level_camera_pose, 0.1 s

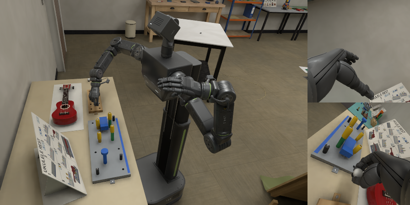R -305 901 1192, -1 100 1, 3 1 -100, 10, tips 13 28 104, 20 51 105, 6 50 105, -8 35 47, -18 36 43. L 88 413 667, -81 53 25, 59 75 31, 81, tips 13 10 103, 18 -89 104, 3 -90 105, -11 -90 102, -24 -88 86. Base. Camera 1844, 5 58 81, 100 -9 0
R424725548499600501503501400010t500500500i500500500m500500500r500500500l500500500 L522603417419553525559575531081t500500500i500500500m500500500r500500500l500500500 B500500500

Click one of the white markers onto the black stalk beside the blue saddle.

R434726543499600500523500403000t502518493i498490496m499492496
